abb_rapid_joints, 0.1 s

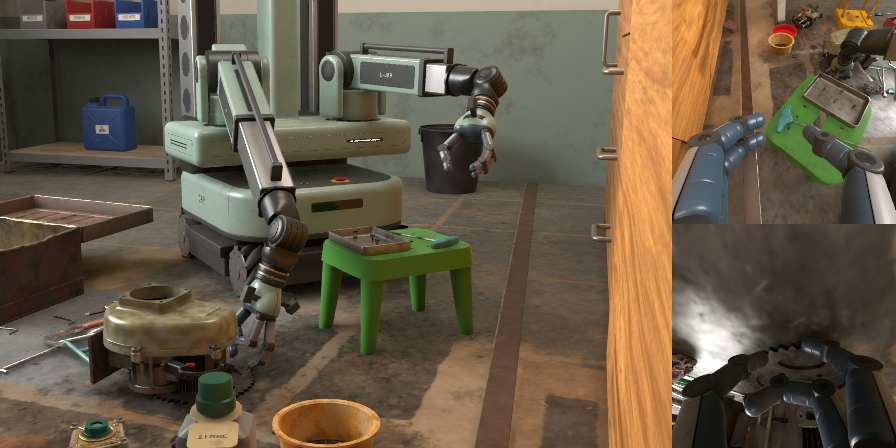R joints 11 64 233 -27 -63 -10, 626 -385 22, -1 -40 -91, 98 16 -8, 11, tips 0 -25 140, 12 27 145, -12 -21 97. L joints 12 88 46 45 -72 14, 608 122 342, 42 -60 -68, -82 -57 0, 40, tips 0 29 145, 12 -28 147, -12 -28 147. Torso joints 18. Camera 1989 -900 585, -87 45 -21, 46 89 0
T_ROB_R: MoveAbsJ [11.4,64.4,233.2,-26.6,-62.7,-9.5], vmax, fine, tool0;
T_ROB_R: g_MoveTo 11.0;
T_ROB_R: Set_thumb [0.0,-25.2,139.7];
T_ROB_R: Set_index [11.5,27.3,145.0];
T_ROB_R: Set_middle [-11.5,-21.4,97.2];
T_ROB_L: MoveAbsJ [12.1,87.6,46.0,45.3,-71.6,14.2], vmax, fine, tool0;
T_ROB_L: g_MoveTo 39.9;
T_ROB_L: Set_thumb [0.0,29.1,145.1];
T_ROB_L: Set_index [11.5,-28.0,146.8];
T_ROB_L: Set_middle [-11.5,-27.9,146.5];
Set_torso [17.6];

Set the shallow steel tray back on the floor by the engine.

T_ROB_R: MoveAbsJ [12.5,64.3,244.0,-28.1,-62.8,-9.0], vmax, fine, tool0;
T_ROB_R: g_MoveTo 16.9;
T_ROB_R: Set_thumb [0.0,-25.3,139.7];
T_ROB_R: Set_index [11.5,38.1,148.1];
T_ROB_R: Set_middle [-11.5,-22.1,97.2];
T_ROB_L: g_MoveTo 39.8;
T_ROB_L: Set_index [11.5,-27.5,146.7];
T_ROB_L: Set_middle [-11.5,-28.0,146.5];
